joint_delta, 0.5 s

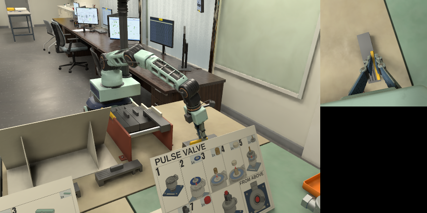R joints 0 67 25 44 -4 67 -77, 710 198 912, 2 34 -94, 100 -5 0, 10. Torso joints 365. Base. Camera 1519 -496 1557, -79 45 -42, 49 87 2

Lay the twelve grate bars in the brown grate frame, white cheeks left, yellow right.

R515435500562512487540490 B500500500
